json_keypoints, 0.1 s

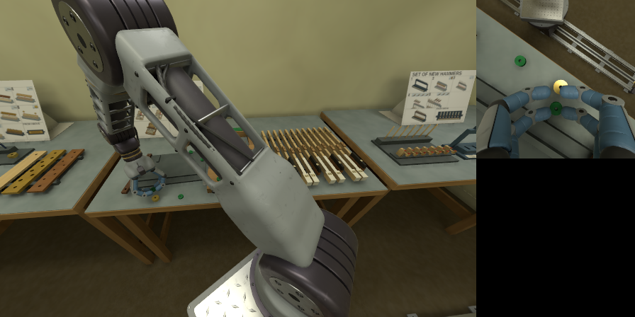R 779 195 31, -34 -4 -94, -12 99 0, 11, tips 18 -14 130, 18 14 130, -18 16 133, -18 -15 132. Base. Head -35 43. Camera 289 142 542, 60 -42 -68, -58 -82 0
{"arm": {"points": [819.8, 200.9, 143.5, 781.1, 179.9, 30.8, 777.3, 211.1, 30.7], "thumb": [18.4, -13.8, 130.2], "index": [18.4, 13.7, 130.5], "middle": [-18.4, 15.6, 132.7], "ring": [-18.4, -14.9, 132.4]}, "base": [0.0, 0.0, 0.000], "head": [-0.614, 0.742]}

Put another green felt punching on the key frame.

{"arm": {"points": [794.7, 149.7, 153.7, 758.2, 124.4, 41.2, 750.7, 154.9, 41.1], "thumb": [18.4, -13.7, 130.2], "index": [18.4, 14.0, 130.1], "middle": [-18.4, 11.5, 130.5], "ring": [-18.4, -10.9, 129.4]}, "base": [0.1, 0.1, 0.000]}
